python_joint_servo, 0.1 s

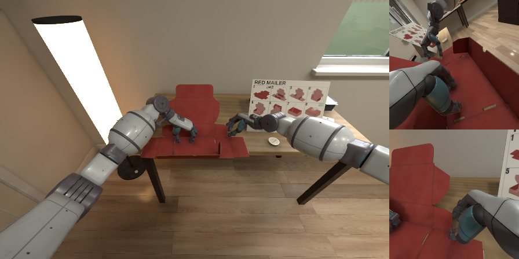R joints 85 51 -76 85 80 -27 39, 841 -202 818, 0 60 -80, 100 1 1, 34, tips 21 31 153, 30 85 154, 6 85 155. L joints 71 21 -38 77 71 -82 -53, 782 54 803, -2 0 -100, -10 100 1, 43, tips 21 -26 154, 29 -91 155, 6 -90 155. Torso joints 450. Base. Head 0 43. Camera 211 0 1412, 73 0 -68, 0 -100 0
right.servo_j([1.476, 0.893, -1.326, 1.487, 1.404, -0.478, 0.688])
right.gripper.move(0.034)
right.move_thumb(0.021, 0.031, 0.153)
right.move_index(0.030, 0.085, 0.154)
right.move_middle(0.006, 0.085, 0.155)
left.servo_j([1.235, 0.375, -0.670, 1.346, 1.243, -1.430, -0.924])
left.gripper.move(0.043)
left.move_thumb(0.021, -0.026, 0.154)
left.move_index(0.029, -0.091, 0.155)
left.move_middle(0.006, -0.090, 0.155)
torso.move(0.450)
base.move(0.000, 0.000, 0.000)
head.move(0.000, 0.751)

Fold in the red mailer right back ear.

right.servo_j([1.474, 0.906, -1.343, 1.558, 1.290, -0.472, 0.819])
left.servo_j([1.225, 0.372, -0.670, 1.329, 1.242, -1.416, -0.939])
left.gripper.move(0.045)
left.move_index(0.030, -0.092, 0.156)
left.move_middle(0.006, -0.093, 0.156)
head.move(0.001, 0.752)
